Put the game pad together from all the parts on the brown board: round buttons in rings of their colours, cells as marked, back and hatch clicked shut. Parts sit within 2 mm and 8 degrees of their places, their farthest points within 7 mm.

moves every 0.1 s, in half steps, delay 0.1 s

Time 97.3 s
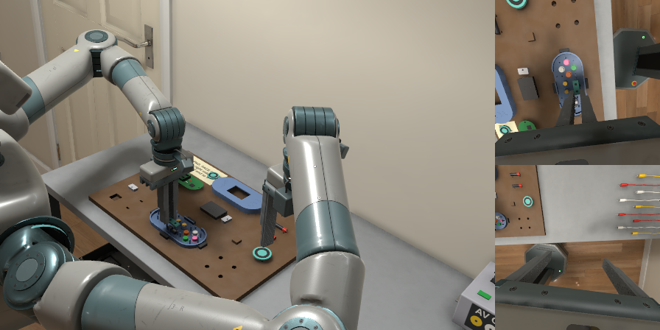C532 R533670437500600500558500419128e529631357 L468726535501600500431500428013e415644601

L496502499
hold
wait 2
L499504502
L499510502
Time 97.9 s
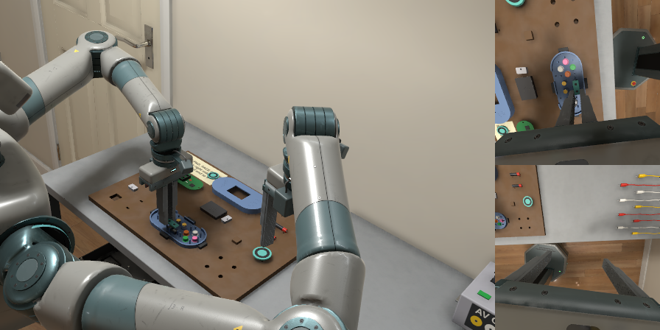C532 R533670437500600500558500419128e529631357 L468726535500600500431500427013e415645601

L497514500
L497514500
L498512499
L498510499
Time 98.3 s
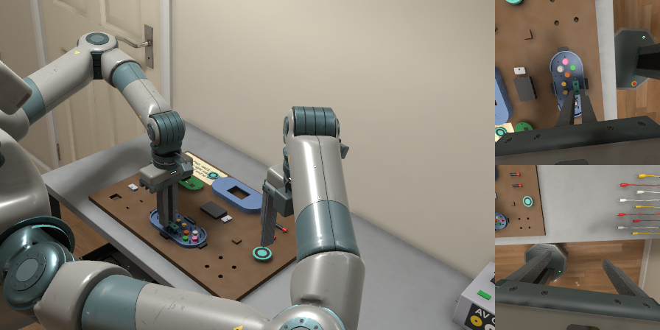C532 R533670437500600500558500419128e529631357 L468728535500600500431500427013e415646601

hold
hold
hold
hold
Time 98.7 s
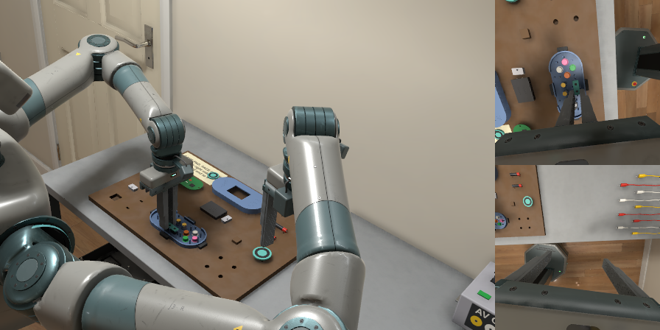C532 R533670437500600500558500419128e529631357 L468730535500600500431500427013e416647601

L497498500500500500504
hold
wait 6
L497494500
L497488500
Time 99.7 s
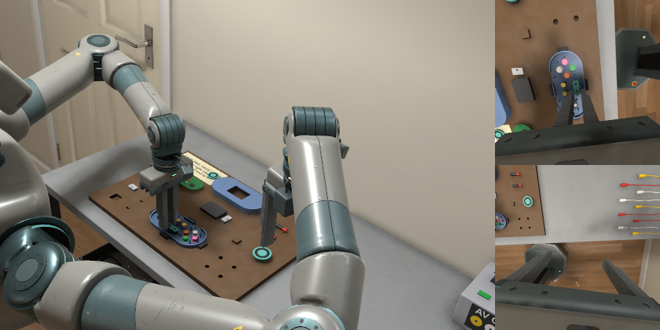C532 R533670437500600500558500419128e529631357 L468729535500600500431500427017e416647601

L497482500
L499478502e498482499
L499480504
L502484513
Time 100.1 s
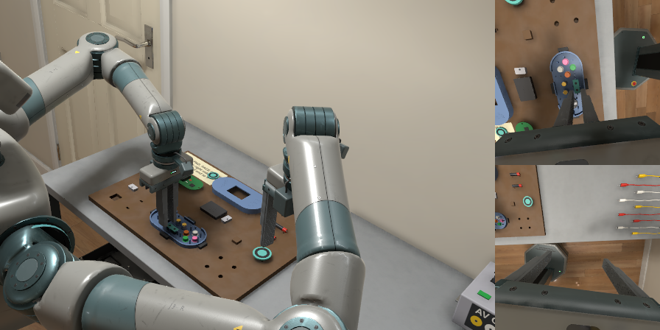C532 R533670437500600500558500419128e529631357 L468727535500600500431500427017e416646601

L510490532
L520492557
L533494588
L543496616
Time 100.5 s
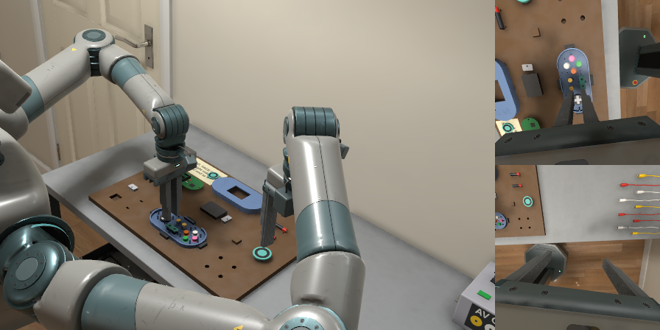C532 R533670437500600500558500419128e529631357 L470725541500600500431500427017e413644602

L552498636e458512519
L557500649e467510514
L559500655e479510509
L561498657e490512505
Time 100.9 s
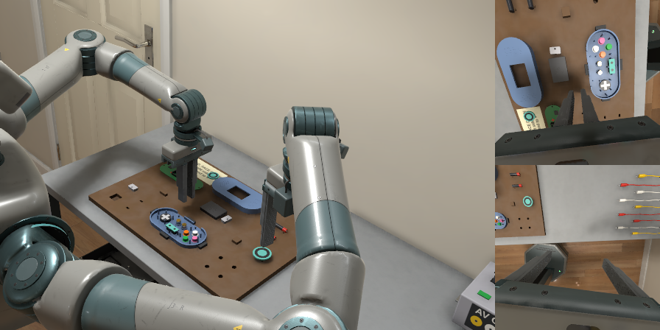C532 R533670437500600500558500419128e529631357 L479725562500600499431499427017e407646605

L559498653e502514501
L556498644e514510496
L547500627
L540500602
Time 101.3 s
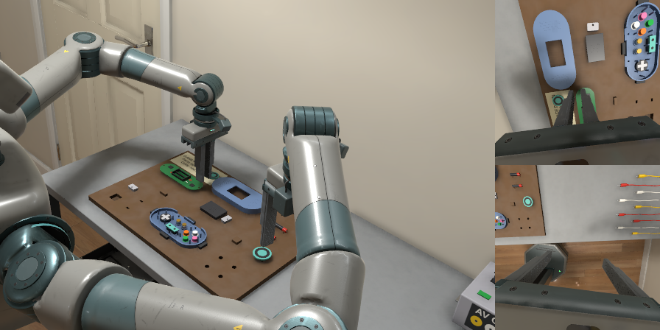C532 R533670437500600500558500419128e529631357 L489725588499600499431499427017e406648605

L525502569
L516502540
L507504519
L502504507
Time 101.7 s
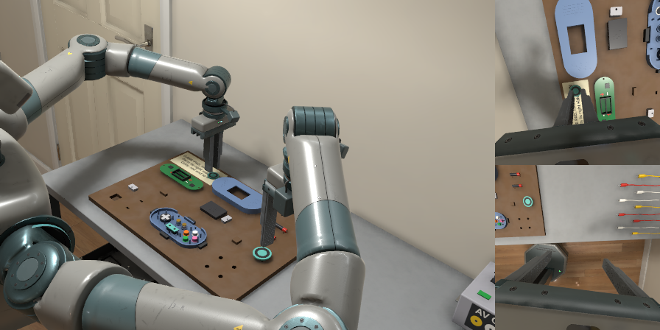C532 R533670437500600500558500419128e529631357 L493726597500600499431499427017e408649605

L500504503
hold
hold
L497500500
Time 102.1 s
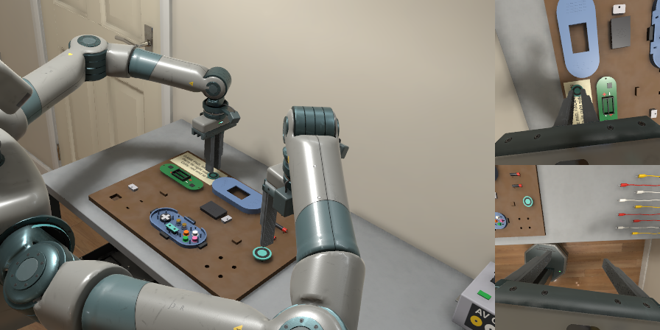C532 R533670437500600500558500419128e529631357 L493727598500600500431500427017e408649605

hold
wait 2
L500508497500500500527
L500518497
L501528498
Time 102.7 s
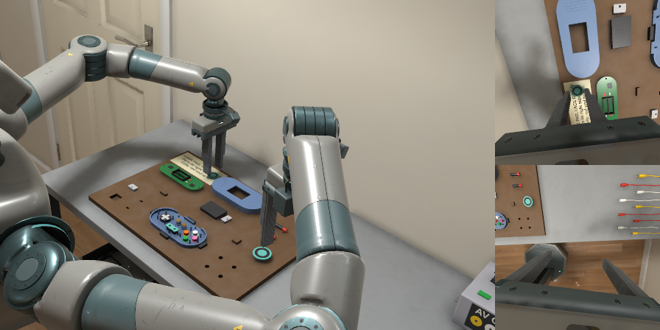C532 R533670437500600500558500419128e529631357 L493727597500600500431500427044e408649605

L501530498
L500522500
L498514499
hold
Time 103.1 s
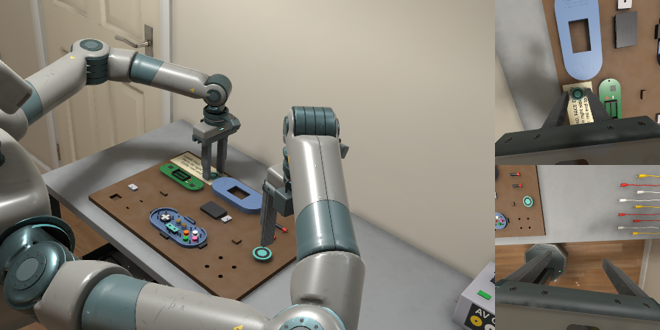C532 R533670437500600500558500419128e529631357 L494732597500600500431500427044e409652604

hold
hold
hold
L498498499500500500497
hold
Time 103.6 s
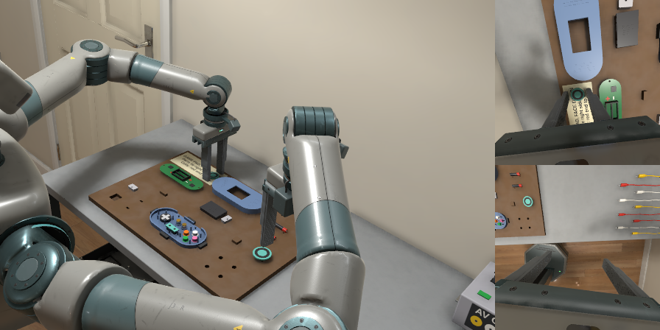C532 R533670437500600500558500419128e529631357 L494732597500600500431500427044e409652604

L498498499500500500497
hold
L497498500500500500497
hold
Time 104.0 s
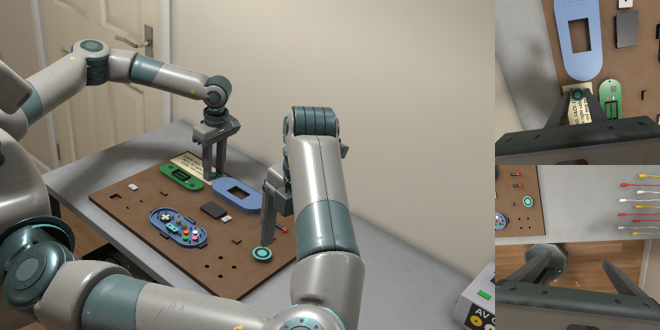C532 R533670437500600500558500419128e529631357 L494732597500600500431500427035e409652604

L497498500500500500497
hold
L497498500500500500497
hold
L498498499501500498497
hold
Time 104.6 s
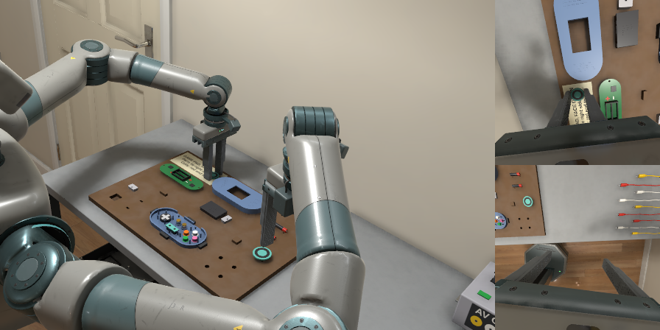C532 R533670437500600500558500419128e529631357 L494732597500600500431500427033e409652604

hold
hold
L497490500
L497480500
L497468500
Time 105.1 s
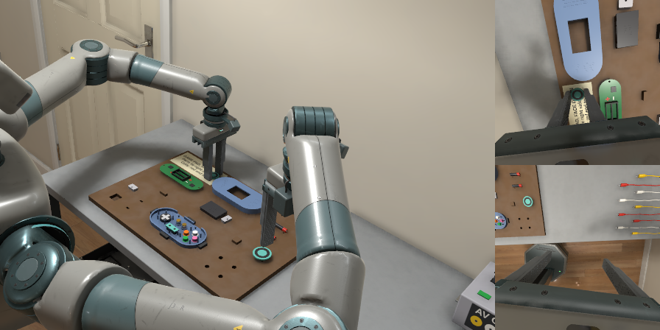C532 R533670437500600500558500419128e529631357 L494732597500600500431500427033e409652605

L497462500
L495466496
L493472489
L484482473
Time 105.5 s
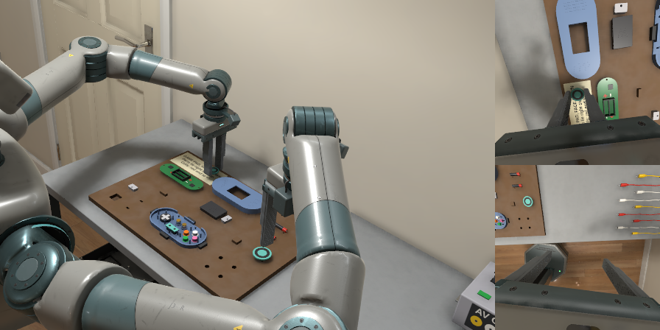C532 R533670437500600500558500419128e529631357 L493727597500600500431500427033e408649605

L472488453
L457492424
L445494401
L438496382e479486506
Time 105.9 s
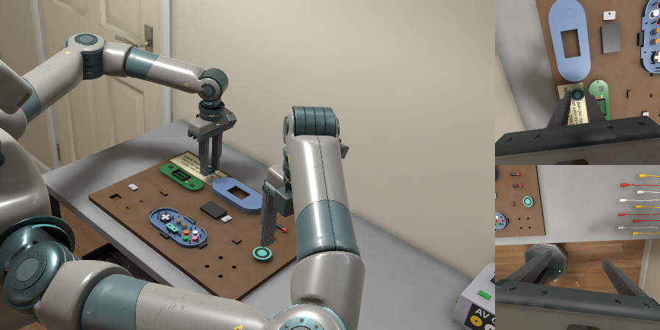C532 R533670437500600500558500419128e529631357 L490725591500600501431501427033e406648605

L431498371e487484502
L428498368
L427498367
L428500368
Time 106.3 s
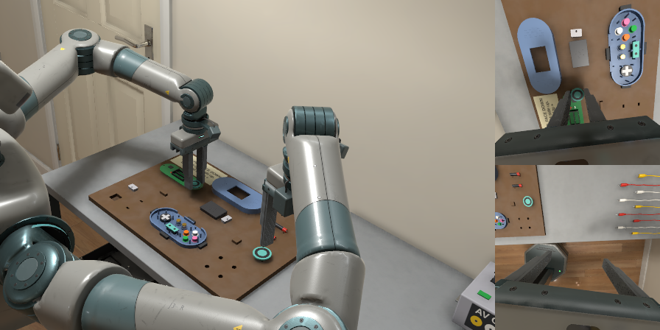C532 R533670437500600500558500419128e529631357 L479725569501600501431501427033e403645606

L432500374
L441500390
L452500412e523494491
L465500439e519496493
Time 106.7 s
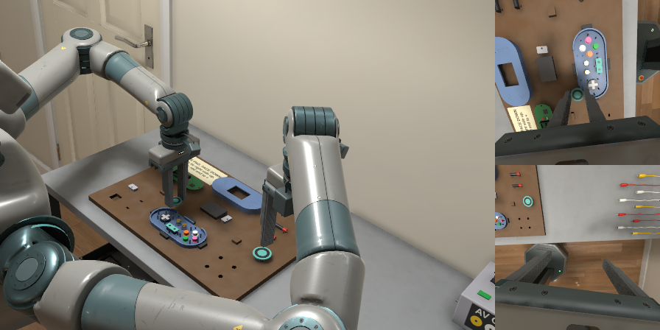C532 R533670437500600500558500419128e529631357 L469725550501600501431501427033e406645605

L479502463e511496496
L489504482
L494506492
L497504497497502500500
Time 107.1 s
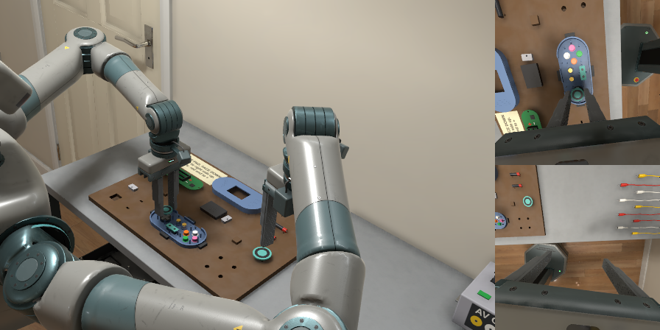C532 R533670437500600500558500419128e529631357 L466725544500600501431501427033e407644604

hold
L497502500
L497500500500500500500
hold
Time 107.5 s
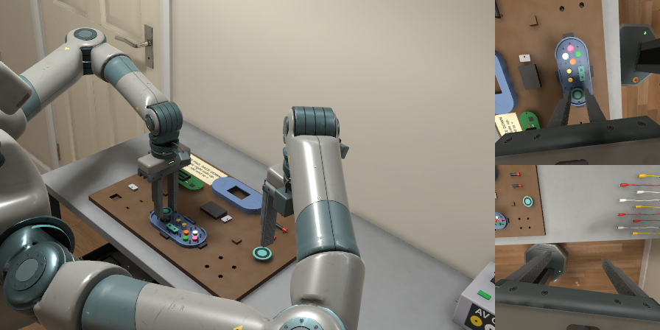C532 R533670437500600500558500419128e529631357 L466726544500600500431500428033e407645604

hold
L497504500
L497508500
L497514500
